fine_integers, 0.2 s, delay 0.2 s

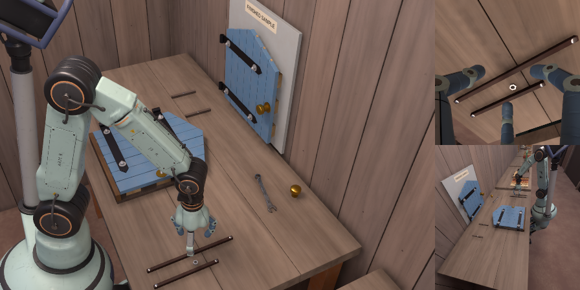R 268 -147 60, 0 1 -100, 48 -88 -1, 70, tips 0 -43 145, 37 21 145, -37 21 145. Base. Camera -31 -861 1070, 35 68 -65, 89 -45 2
26826,-14651,5953,-30298,-7804,-71,6968,0,-4262,14539,3733,2148,14525,-3711,2138,14510,0,0,0

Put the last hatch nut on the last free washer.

25672,-18620,4080,-30301,-8052,18,6971,0,-4271,14536,3669,2176,14545,-3707,2105,14497,4,12,-1
